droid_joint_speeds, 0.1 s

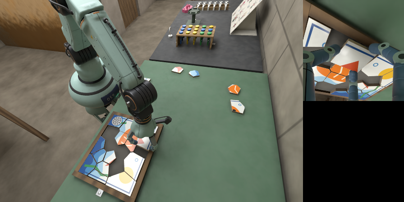R joints 14 29 98 -8 44 66, 466 -159 51, -4 -13 -99, 27 -95 11, 60, tips 0 -35 146, 33 20 146, -35 20 146. Torso joints 231. Base. Camera 696 -305 596, -46 46 -76, 80 58 -14

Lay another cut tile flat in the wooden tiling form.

[0.10, 0.04, -0.02, -0.01, -0.02, 0.12, 0.68, 0.000, 0.000, 0.000, 0.000, 0.000, 0.000, 0.000, 0.000, 0.000, 0.000, 0.000, 0.000, 0.00]
